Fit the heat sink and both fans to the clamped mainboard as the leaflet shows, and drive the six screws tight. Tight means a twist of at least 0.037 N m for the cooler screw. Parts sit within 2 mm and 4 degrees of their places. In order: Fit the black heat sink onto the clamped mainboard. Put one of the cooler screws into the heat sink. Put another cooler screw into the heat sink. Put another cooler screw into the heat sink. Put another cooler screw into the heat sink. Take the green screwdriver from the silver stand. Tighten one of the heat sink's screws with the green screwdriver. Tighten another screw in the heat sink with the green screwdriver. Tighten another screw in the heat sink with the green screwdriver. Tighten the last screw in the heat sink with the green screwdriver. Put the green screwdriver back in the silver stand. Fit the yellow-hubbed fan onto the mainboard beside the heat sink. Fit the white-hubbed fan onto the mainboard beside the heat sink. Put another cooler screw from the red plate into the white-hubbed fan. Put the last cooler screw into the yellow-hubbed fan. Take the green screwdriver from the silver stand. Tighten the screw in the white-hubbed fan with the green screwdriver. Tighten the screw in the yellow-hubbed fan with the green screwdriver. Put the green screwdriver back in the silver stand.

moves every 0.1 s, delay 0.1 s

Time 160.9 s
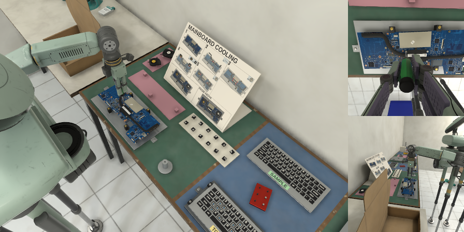C554 R446706435500600500580500440020e363652400

R500500500500439500500e500500500
R500500500500438500500e500502501
R499500500500438500500e500502501
R499500500500439500500e501500500
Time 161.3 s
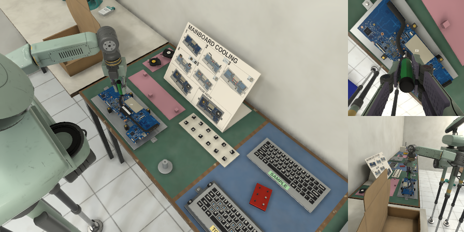C554 R446706435500600500598500522020e362653400

R500500500500439500500e501494497
R500499500500439500500e501499500
R500500500500443500500e500499500
R500500500500463500500
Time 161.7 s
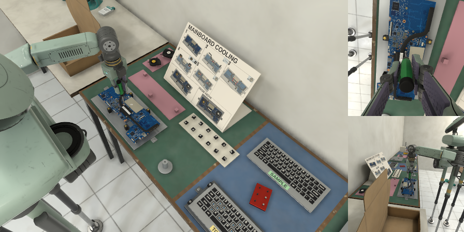C554 R446706435500600500547500588020e362652400

R500500500499485500500
hold
R500500500500500500500
hold
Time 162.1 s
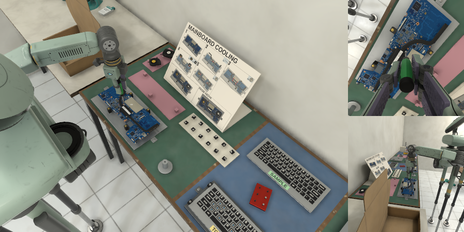C554 R446706435500600499526500597020e363651400

hold
R499502500
R499504500500504500500
R500504500500524500500
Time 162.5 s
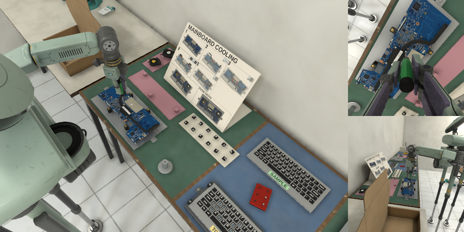C554 R446707435500600500526500596020e362651399

R500502500500546500500
R501501500500558500500e500529513
R501501500500561500500
R501501500500563500500e501514506
